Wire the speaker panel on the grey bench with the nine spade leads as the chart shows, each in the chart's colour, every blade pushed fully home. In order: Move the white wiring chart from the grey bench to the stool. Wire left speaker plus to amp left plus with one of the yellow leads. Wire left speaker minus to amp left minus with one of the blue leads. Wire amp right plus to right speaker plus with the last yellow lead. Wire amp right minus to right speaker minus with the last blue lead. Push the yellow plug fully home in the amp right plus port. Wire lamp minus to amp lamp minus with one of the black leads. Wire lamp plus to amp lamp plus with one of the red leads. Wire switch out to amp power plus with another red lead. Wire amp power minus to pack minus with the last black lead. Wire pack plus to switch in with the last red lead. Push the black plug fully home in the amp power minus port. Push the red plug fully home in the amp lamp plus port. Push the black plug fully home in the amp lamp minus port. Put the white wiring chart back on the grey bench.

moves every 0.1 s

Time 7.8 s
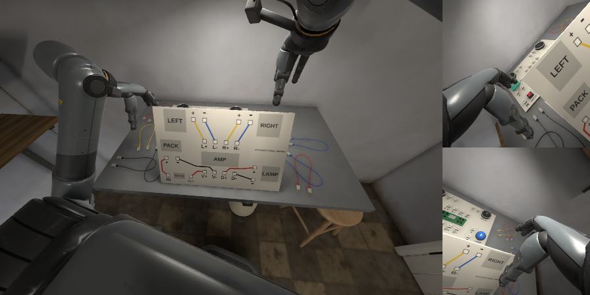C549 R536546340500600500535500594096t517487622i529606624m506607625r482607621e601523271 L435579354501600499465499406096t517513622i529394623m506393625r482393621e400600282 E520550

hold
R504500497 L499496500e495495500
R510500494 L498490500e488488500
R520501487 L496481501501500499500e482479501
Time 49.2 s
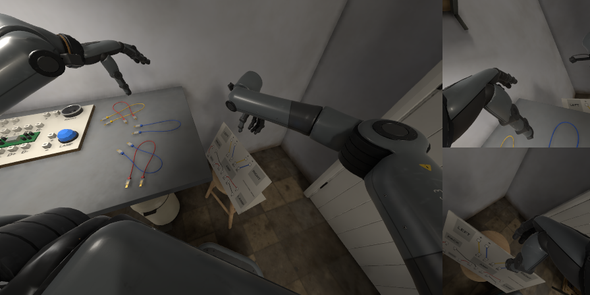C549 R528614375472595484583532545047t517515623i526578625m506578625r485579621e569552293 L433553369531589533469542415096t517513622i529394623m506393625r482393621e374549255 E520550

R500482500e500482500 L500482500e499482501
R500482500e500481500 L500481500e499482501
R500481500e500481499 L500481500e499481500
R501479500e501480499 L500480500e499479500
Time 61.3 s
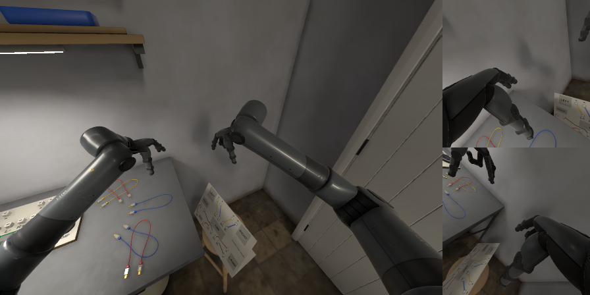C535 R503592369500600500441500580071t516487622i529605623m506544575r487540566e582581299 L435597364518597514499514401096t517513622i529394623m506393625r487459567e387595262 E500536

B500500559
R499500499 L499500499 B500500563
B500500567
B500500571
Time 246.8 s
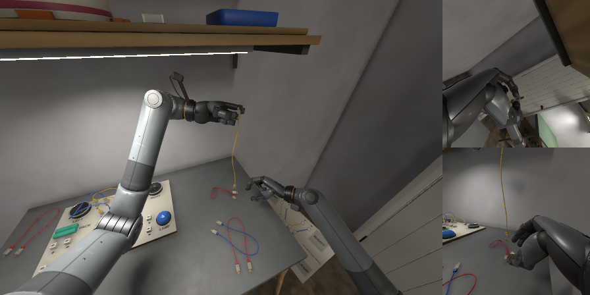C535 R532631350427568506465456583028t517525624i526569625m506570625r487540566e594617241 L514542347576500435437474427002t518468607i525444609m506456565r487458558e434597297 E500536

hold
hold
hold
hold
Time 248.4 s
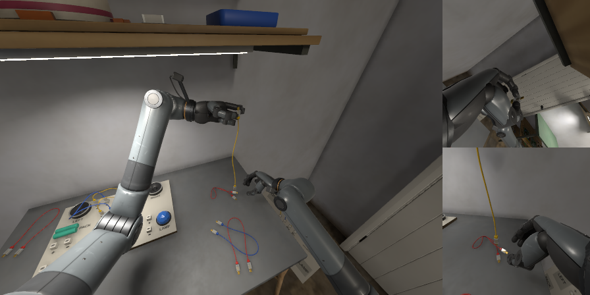C535 R529630356446584510496485599028t517525624i526569625m506570625r487540566e585621246 L514542347576500435437474427002t518468607i525444609m506456565r487458558e434597297 E500536

R493497510488519489500
R491498508489517490500
R488498506491513492500
R485499502494509495500
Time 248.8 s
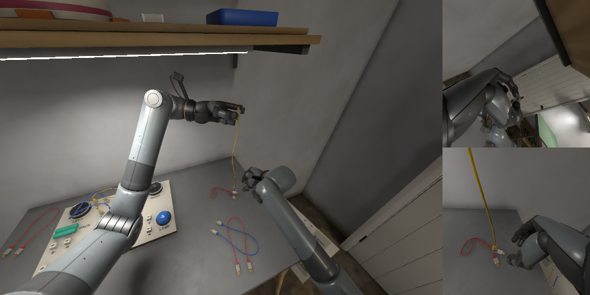C535 R526629359460591508519500598028t517525624i526569625m506570625r487540566e576622257 L514542347576500435437474427002t518468607i525444609m506456565r487458558e434597297 E500536

R483499498497505497500
R483500495498502498500
R484500495
R488501496500500500500
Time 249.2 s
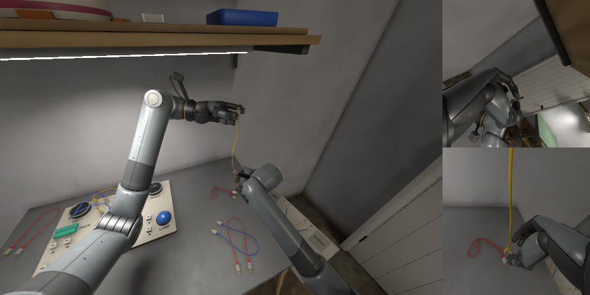C535 R519629358464593506524503597028t517525624i526569625m506570625r487540566e571622260 L514542347576500435437474427002t518468607i525444609m506456565r487458558e434597297 E500536

R493500498
R496500499
hold
hold
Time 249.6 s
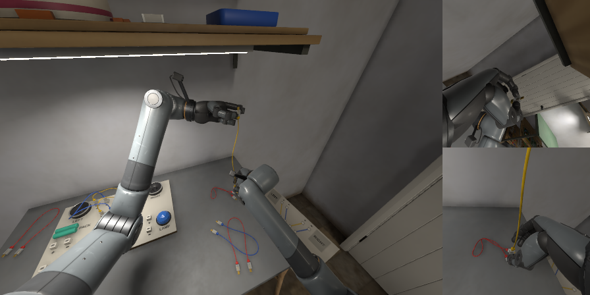C535 R517629358463593507524503597028t517525624i526569625m506570625r487540566e570623260 L514542347576500435437474427002t518468607i525444609m506456565r487458558e434597297 E500536

hold
R500500497t500505500i500495500m500494500
R499500495
R499500496t500505500i500495500m500494500
R500500498t500505500i500495500m500494500
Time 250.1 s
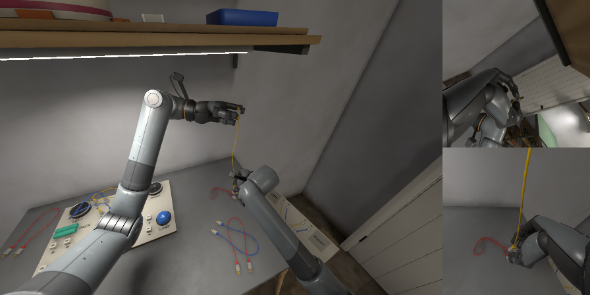C535 R516629356463593507524503597020t517529624i525565625m506564625r487540566e570623259 L514542347576500435437474427002t518468607i525444609m506456565r487458558e434597297 E500536

Rt500505500i500495500m500494500
Rt500505500i499495500m500494500
Rt500505500i499494500m500494500
R500500500t500505500i499494500m500494500
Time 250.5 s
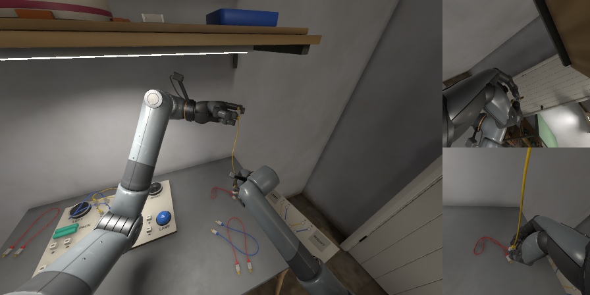C535 R516629356463593507524503597006t517535624i525558625m506556625r487540566e570623259 L514542347576500435437474427002t518468607i525444609m506456565r487458558e434597297 E500536

Rt500506500i499494500m500495500
Rt500506498i500497499m500497498
Rt502516494i499492496m500494496r500500498
Rt504525488i499487493m500490493r500500497
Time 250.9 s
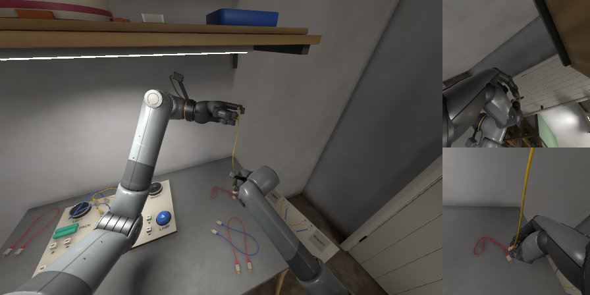C535 R516629356463593507524503597000t516538624i524556626m506551624r487540566e570623259 L514542347576500435437474427002t518468607i525444609m506456565r487458558e434597297 E500536

Rt504526488i499484493m500490494
Ri499482493r500500497
Rt504522490r500500497
hold
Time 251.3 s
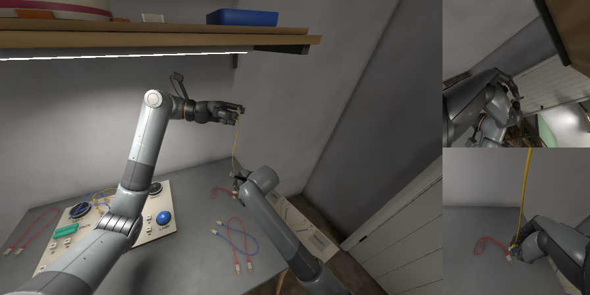C535 R516629356463593507524503597000t516541622i524557625m506548621r487540562e570623259 L514542347576500435437474427002t518468607i525444609m506456565r487458558e434597297 E500536

R500500499t505523489i498481492m500492496r500500497
R499500497
R498500493
R496500487t505524489r500501498
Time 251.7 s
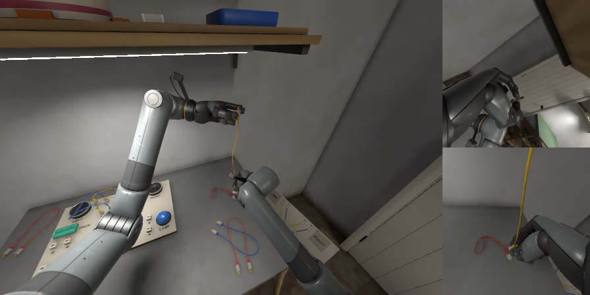C535 R516629355463593506524503597000t516541623i524557625m506547622r487540559e570623258 L514542347576500435437474427002t518468607i525444609m506456565r487458558e434597297 E500536

R494500483
R494501481
R495500481r500501499
R495501485
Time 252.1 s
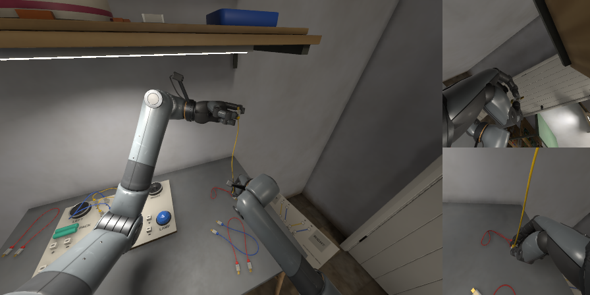C535 R514629348463593507524503597000t516541623i524557625m506547622r487541558e570625252 L514542347576500435437474427002t518468607i525444609m506456565r487458558e434597297 E500536

R497500491
R498500496
hold
hold
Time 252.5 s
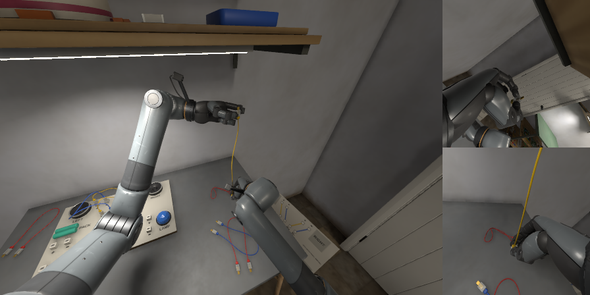C535 R513630345463593507524503597000t516541623i524557625m506547622r487542557e570625251 L514542347576500435437474427002t518468607i525444609m506456565r487458558e434597297 E500536

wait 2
R500501500
hold
R500502499
hold
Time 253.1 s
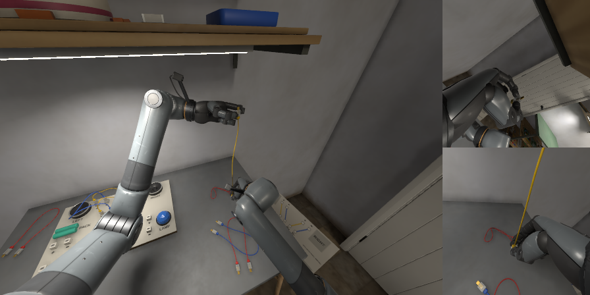C535 R513630345463593506524503597000t516541623i524557625m506547622r487542557e570625251 L514542347576500435437474427002t518468607i525444609m506456565r487458558e434597297 E500536

R500502500 Lt500496499
hold
R501502500
Rt506523490i498480492r500501499
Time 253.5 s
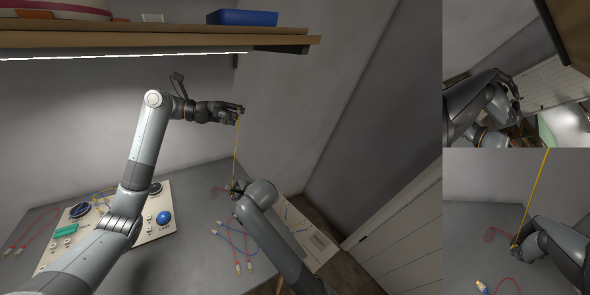C535 R513631345463593506524503597000t516541623i524557625m506547622r487542557e570625250 L514542347576500435437474427001t517467607i525444609m506456565r487458558e434597297 E500536

R500502500
hold
R500502499
R500502499t506525489i498480491m500493496
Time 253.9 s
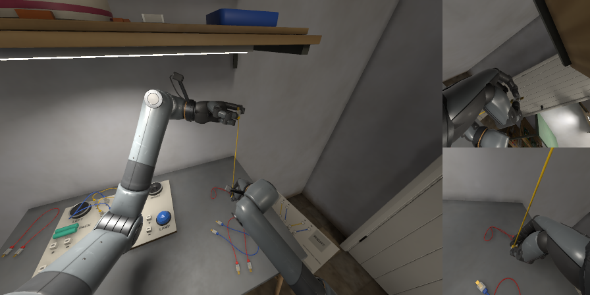C535 R513632345463593506524503597000t516540623i524556626m506546621r486543556e570626250 L514542347576500435437474427001t517467607i525444609m506456565r487458558e434597297 E500536

R500502500
R500502500
R500502500
R500502500
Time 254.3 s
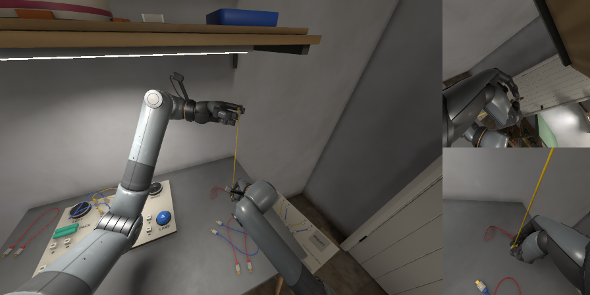C535 R513632344463593507524503597000t517540623i524556626m506546622r486543556e570626250 L514542347576500435437474427001t516467607i525444609m506456565r487458558e434597297 E500536

R500502499
R500502499
R500503500
R500500500 L500500500
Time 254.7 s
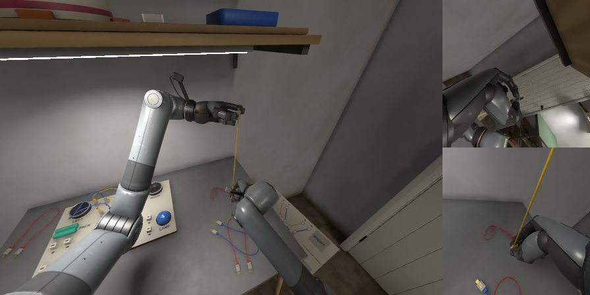C535 R513633344463593507524503597000t517540623i524556625m506546621r486543556e571626249 L514542347576500435437474427001t516467607i525444609m506456565r487458558e434597297 E500536

hold
hold
R500500500
hold
hold
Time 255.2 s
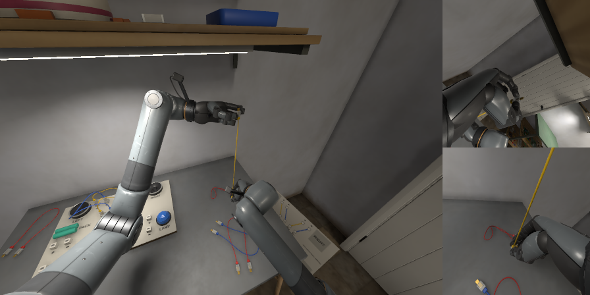C535 R513632344463593506524503597000t517540623i524556626m506546621r486543556e571626249 L514542347576500435437474427001t516467607i525444609m506456565r487458558e434597297 E500536

Re506498503
Re522491511
Re537483519
Re541477523
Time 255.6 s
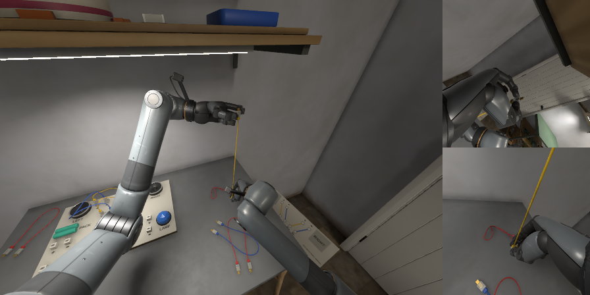C535 R513632344463593507524502597000t517540623i524556626m506546621r486543556e579622254 L514542347576500435437474427001t516467607i525444609m506456565r487458558e434597297 E500536

R500501500e539473524
Re536470524
Re533467524 Lt502496498i500504498
R500501499e529465523
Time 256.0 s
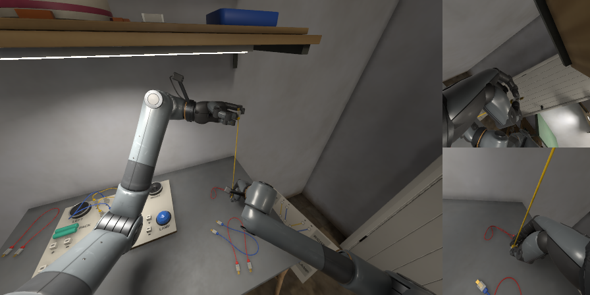C535 R513632345463593507524502597000t517540623i524556626m506546621r486543556e595609264 L514542347576500435437474427001t516467607i525444609m506456565r487458558e434597297 E500536

Re525463523
Re521462522
Re517461521
Re513461521
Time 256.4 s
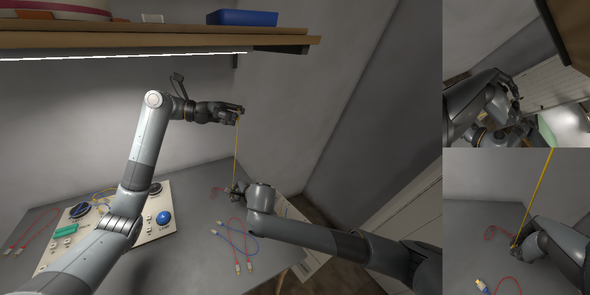C535 R513633344463593507524502597000t517540623i524556626m506546621r486543556e604593273 L514542347576500435437474427001t516467607i525444609m506456565r487458558e434597297 E500536

R501501500t506524490i498479490e510461520
Re507462518
Re504462517
Re501464516
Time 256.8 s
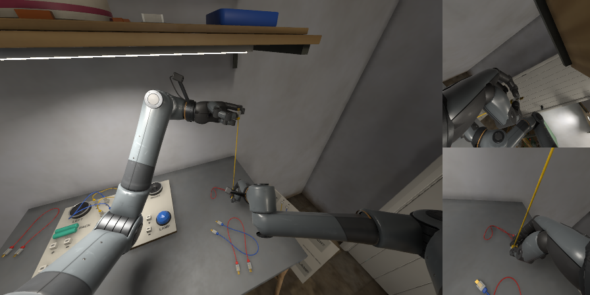C535 R513632345463593507524502597000t517540623i524556625m506546621r486543556e607577281 L514542347576500435437474427001t516467607i525444609m506456565r487458558e434597297 E500536

Re499465515
Re496465515
Re494466514
Re492468513
